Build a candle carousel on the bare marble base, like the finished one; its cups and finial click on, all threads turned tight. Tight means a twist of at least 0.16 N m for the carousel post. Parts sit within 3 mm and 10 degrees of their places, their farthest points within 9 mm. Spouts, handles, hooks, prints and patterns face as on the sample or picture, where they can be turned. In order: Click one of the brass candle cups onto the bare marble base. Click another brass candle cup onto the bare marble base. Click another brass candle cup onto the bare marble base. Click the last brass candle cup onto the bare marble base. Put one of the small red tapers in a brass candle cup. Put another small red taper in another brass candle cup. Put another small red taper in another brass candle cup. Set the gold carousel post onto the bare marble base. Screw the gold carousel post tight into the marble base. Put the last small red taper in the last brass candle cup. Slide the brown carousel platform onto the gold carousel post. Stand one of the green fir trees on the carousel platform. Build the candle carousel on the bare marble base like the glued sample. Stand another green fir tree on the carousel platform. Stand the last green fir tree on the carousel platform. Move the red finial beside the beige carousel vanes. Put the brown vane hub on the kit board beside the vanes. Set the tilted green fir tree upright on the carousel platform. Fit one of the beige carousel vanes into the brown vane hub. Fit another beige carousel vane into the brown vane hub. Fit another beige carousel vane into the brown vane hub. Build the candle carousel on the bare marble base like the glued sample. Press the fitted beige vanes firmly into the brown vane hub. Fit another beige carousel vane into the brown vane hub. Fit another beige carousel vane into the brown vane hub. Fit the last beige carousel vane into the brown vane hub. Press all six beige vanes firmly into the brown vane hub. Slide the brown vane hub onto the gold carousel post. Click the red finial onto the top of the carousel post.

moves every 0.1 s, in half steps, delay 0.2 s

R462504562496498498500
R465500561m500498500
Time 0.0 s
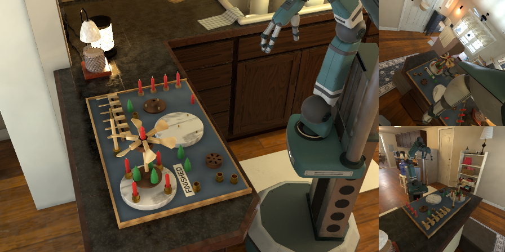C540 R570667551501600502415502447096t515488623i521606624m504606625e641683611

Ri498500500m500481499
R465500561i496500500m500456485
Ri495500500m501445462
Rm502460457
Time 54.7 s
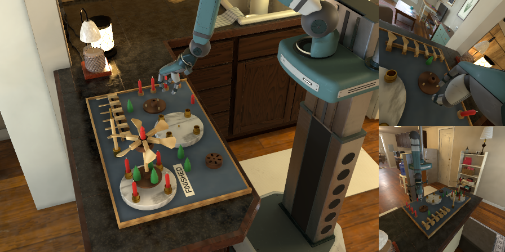C540 R479749608495600493408498540014t515526624i515568625m506544574e535614594

R524486604507512495500m500500501
R521488591506510496500
R517490573505508498500i500499500
R513498554504506497500
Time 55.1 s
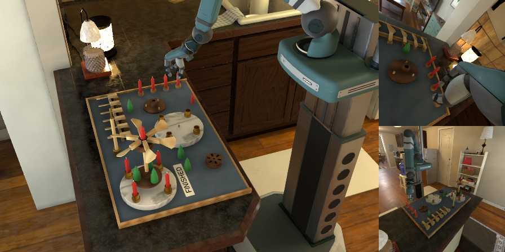C540 R484746630498600498412499548012t515528624i515567625m506543575e540612605

R509506536
R504510518
R503510508
R501506503500500500500
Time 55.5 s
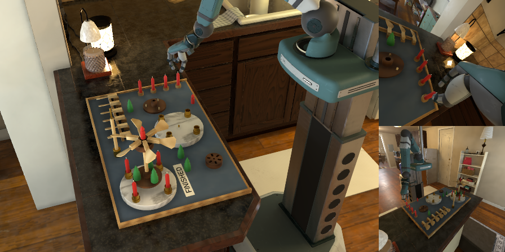C540 R487746640499600500414499551012t515527624i515566625m506543575e543612610

hold
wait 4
R500504500
R502510501
R502520501
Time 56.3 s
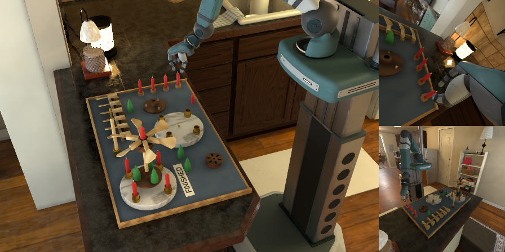C540 R487747640500600500414499551012t515527624i515566625m506543575e542613611

R500528500
R500530500
R500526500t500505500i500495500
R502520501
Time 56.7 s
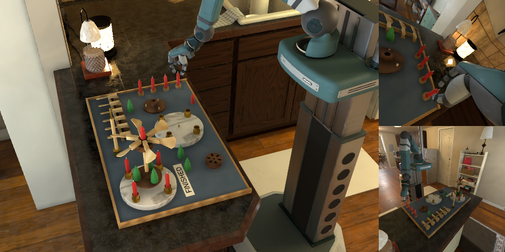C540 R487751640500600500414500552012t515527624i515566625m506543575e541616612

R502510501i500495500
R500504500t500504500i500494500
Rt500504500
Rt500504500i501494500
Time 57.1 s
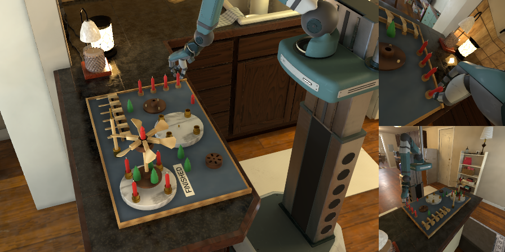C540 R487755640500600500414499552005t515532624i516562626m506543575e539620613

Rt500503499i501495498m500500499
Rt501509497i502489496m500500497
Rt502516494i503484493
R500494500t502517494m500500497
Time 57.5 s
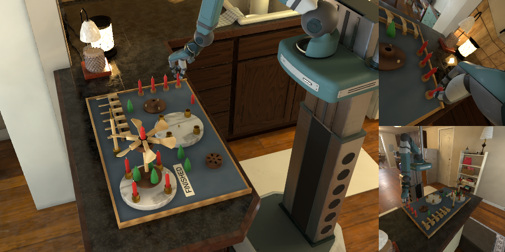C540 R487755640500600500414499552002t515533625i516558626m506543575e539620613

R500488500t502517494i503484494m500500497
R500480496m500500497
R499474488500498500500m500500497
R494476472501494498500i501483493m500500497
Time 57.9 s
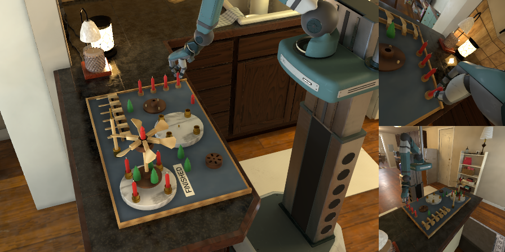C540 R487754640499600500414499552000t515535624i517557625m506544571e540619613

R490482453501490498500t502513496i500485495m500500497
R483484431500486500500t503508498i500491497m500500497
R480484414500482500500t503507498i501492497m500500497
R479484404500480500500
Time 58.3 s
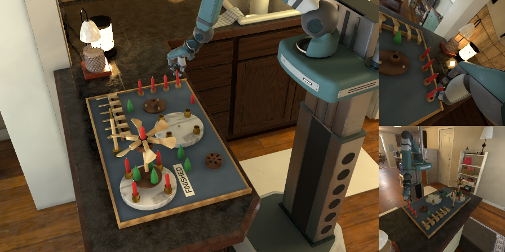C540 R486749635500600500412500548000t514535624i516557626m506544567e540614609

R478482402498478499500t501508498m500501498
R477482399498478499500t501510497i502490497
R477482399500478500500t501512496i502488496
R478484397500478500500t501514495i502486495
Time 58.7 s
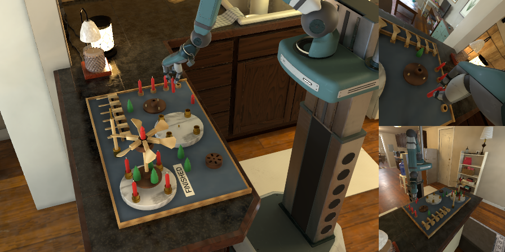C540 R482746616500600500406500534001t516534624i516557625m507544564e538610599

R477482399500478500500t501515495i502485494
R478484402500478500500t501516494i503483493
R480486410500480500500
R484488425498484499500
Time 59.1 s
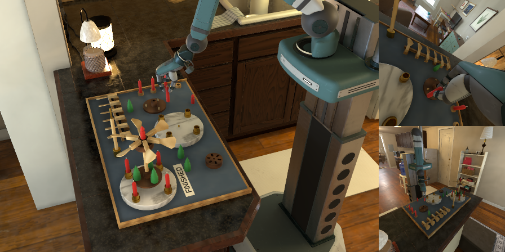C540 R477742595500600501402500518001t516535624i516557626m507545563e538607587

R486492439498488499500
R490500457499492502500
R495508475499494502500
R498512486
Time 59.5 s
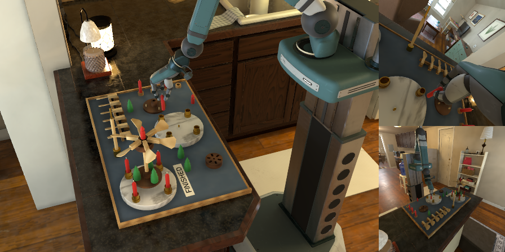C540 R473739579500600500400500506001t516535624i516557625m507545563e538606579

R498510495
hold
R500502500
hold
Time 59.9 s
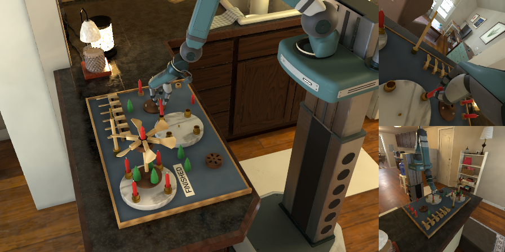C540 R473741576500600500400500503001t516535624i516557625m507545563e536608577

hold
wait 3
R499502502497504501500t502523491i504477490
R498506504496506503500t502524491i505476489
R498506504t502525490i504475488
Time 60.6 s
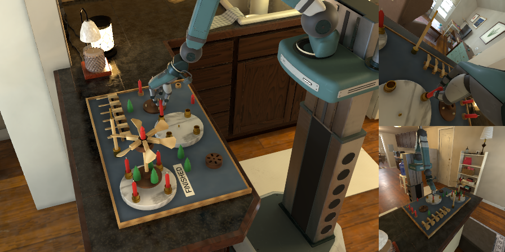C540 R473742576500600500400500504001t516535624i516557625m507545563e536608577

R499506502499502502500
R500506500
R500508500
R500510500
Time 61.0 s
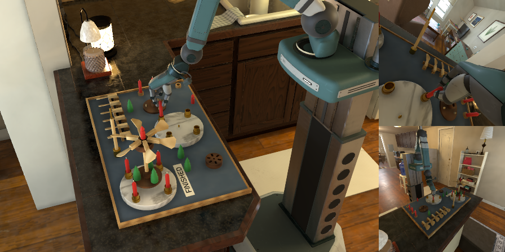C540 R472743576498600498400498506000t515535624i518557626m507545563e535609577

R500514500t505517494i501481492
R500514500t506510497i500489496m500500499
R502516501t507512497i502488496
R502518501t507515495i503485494
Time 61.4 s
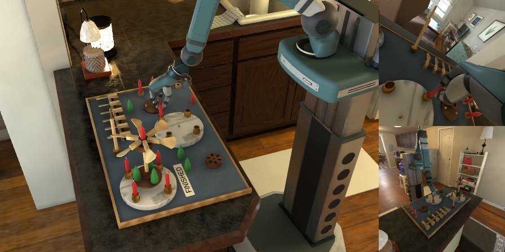C540 R472745576498600498400498506000t512535624i516557625m507545563e534611577

R500520500t506518493i503483493
R502520501t504521492i503481492
R502520501t504523491i504478490
R502516501t504525490i505476489
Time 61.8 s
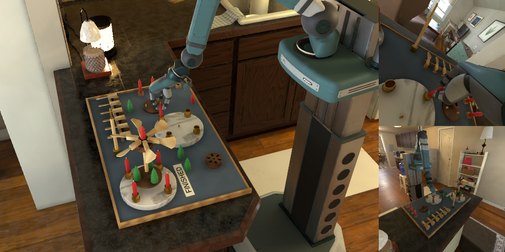C540 R472747576498600498400498506001t516535624i516556625m507545562e533612577

hold
hold
R502508501t502513496i502488496
R502502501t500501500i500500501
Rt500498500i500502500
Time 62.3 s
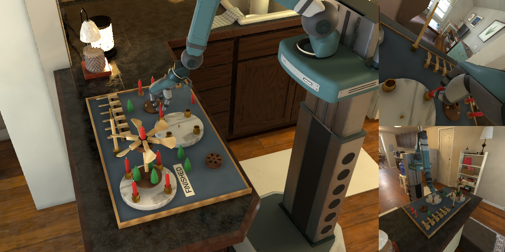C540 R472748576497600498400497507000t516535624i516556625m507545562e532613577

Rt500496500i500503499
Rt500494500i499506499m500500502
R500498500t500494500i499507499m500499504
R500492500t500497500m500499508
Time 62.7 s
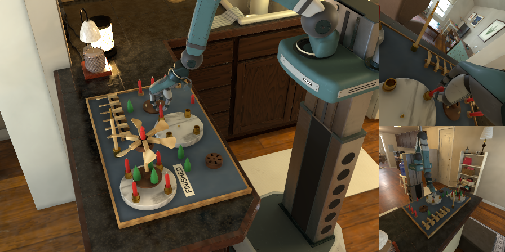C540 R472748576498600498400498506005t515532624i516560625m507545562e532613577

R500486500i500502500m500500505
R501474503m500500503
R500466509500502500500m500500502
R499472524500504500500
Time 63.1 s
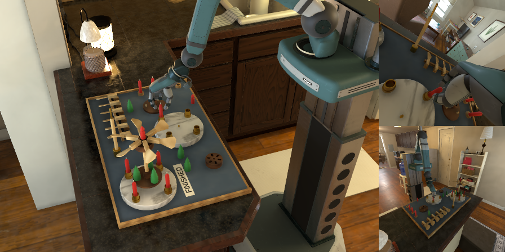C540 R472746576498600498400498506012t515528624i515566625m507544569e533612577

R502486541500508500500t500501500m499500505
R501498565501514498500t500507499i501494499m500500503
R503504589501518498500t500503500i500497500m500500503
R503506602501520498500t501509498i501491498m500500498
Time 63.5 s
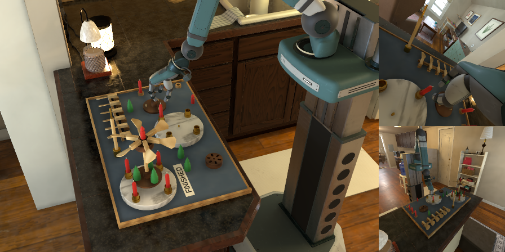C540 R473741582498600499401498511011t515528624i515566625m506543573e536608580

R503506609501522498500t499496501i499504501m500500501
R503508611501522498500t499495501i499505501
R504508612503520499500
R503508611502520501500
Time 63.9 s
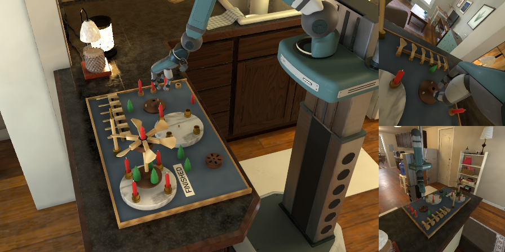C540 R473742603499600499403500526005t515532624i516562625m506543573e537609590

R503506605500518500500
R505506592501516498500t500499500
R504506576501512498500
R503508555502508501500
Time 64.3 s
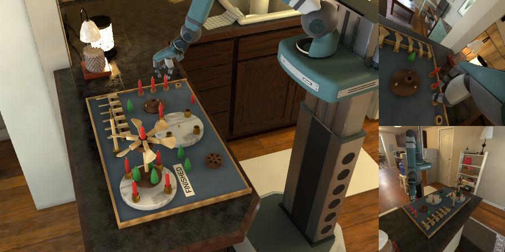C540 R473744625500600500408500540011t515528624i515566625m507543574e538612601

R502512537502506501500
R502514519
R501510507
hold
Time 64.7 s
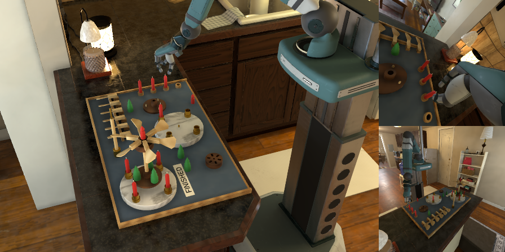C540 R474746636500600500411500545012t515528624i515566625m507543574e538615607

hold
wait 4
R500504500
R500510500
R500522500
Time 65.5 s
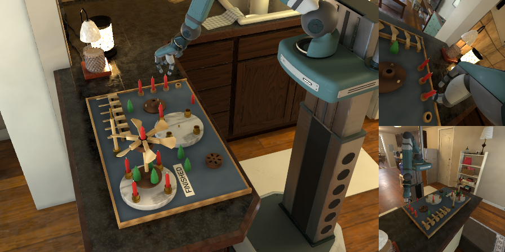C540 R474747636500600500411500545012t515528624i515566625m507543574e538616608

R500530500
R500530500
R500528500t500505500i500495500
R500518500
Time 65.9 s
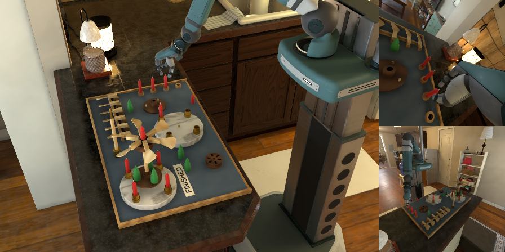C540 R474751636500600500411500545012t515528624i515566625m507543574e536620608

R500510500t500505500i500494500
R500504500t501505500i501494500
R500502500t500504500i501494500
Rt500501500i500498500
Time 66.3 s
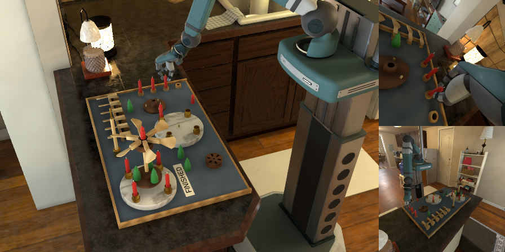C540 R474755636500600500411500545005t515532624i515561626m507543574e535623609

Rt500506498i501493497m500500499
Rt501513496i502487495m500500497
R500500500t502517493i503483493
R500494500t502517494i503484494m500500497
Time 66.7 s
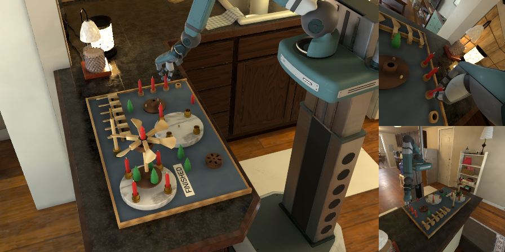C540 R474755636500600500411500545002t515534625i516558626m507543574e535623609

R500486500t502517494i503483494m500500497
R503478495m500500497
R506472487m500500497
R514472471498496499500
